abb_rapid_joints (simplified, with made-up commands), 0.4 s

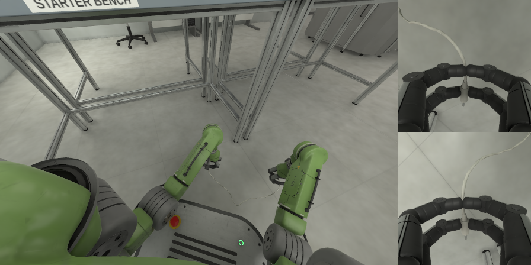R joints 16 -26 73 66 119 148 13, 435 -299 211, 0 0 -100, -1 100 0, 0, tips 18 -7 129, 18 4 129, -18 11 131, -18 -11 132. L joints -22 -25 80 55 55 -141 -13, 436 51 212, -1 0 -100, 0 100 0, 0, tips 18 7 129, 18 -4 128, -18 -11 131, -18 11 131. Torso joints 31. Base. Head 14 50. Camera 106 19 873, 62 16 -77, 25 -97 0
T_ROB_R: MoveAbsJ [15.9,-26.0,73.3,65.5,119.4,148.3,13.3], v10, fine, tool0;
T_ROB_R: g_MoveTo 0.0;
T_ROB_R: Set_thumb [18.2,-7.2,128.9];
T_ROB_R: Set_index [18.4,4.0,128.6];
T_ROB_R: Set_middle [-18.4,10.9,131.4];
T_ROB_R: Set_ring [-18.4,-11.3,131.8];
T_ROB_L: MoveAbsJ [-22.4,-25.4,80.1,54.6,54.9,-141.3,-12.7], v10, fine, tool0;
T_ROB_L: g_MoveTo 0.0;
T_ROB_L: Set_thumb [18.3,7.4,128.9];
T_ROB_L: Set_index [18.4,-3.7,128.4];
T_ROB_L: Set_middle [-18.4,-11.1,131.2];
T_ROB_L: Set_ring [-18.4,11.3,130.9];
Set_torso [30.9];
Set_base [0.0,0.0,0.0];
Set_head [14.5,50.2];

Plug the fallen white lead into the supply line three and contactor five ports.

T_ROB_R: MoveAbsJ [15.8,-25.9,72.7,65.6,120.1,147.4,14.1], v150, fine, tool0;
T_ROB_R: g_MoveTo 0.5;
T_ROB_R: Set_thumb [18.3,-0.4,124.9];
T_ROB_R: Set_index [18.4,-6.2,122.3];
T_ROB_R: Set_middle [-18.4,-6.9,120.9];
T_ROB_R: Set_ring [-18.4,7.7,120.7];
T_ROB_L: MoveAbsJ [-22.4,-25.1,79.0,55.1,54.6,-140.8,-13.1], v150, fine, tool0;
T_ROB_L: Set_thumb [18.4,0.6,124.7];
T_ROB_L: Set_index [18.4,7.0,121.4];
T_ROB_L: Set_middle [-18.4,6.9,121.1];
T_ROB_L: Set_ring [-18.4,-6.6,120.9];
Set_torso [72.3];
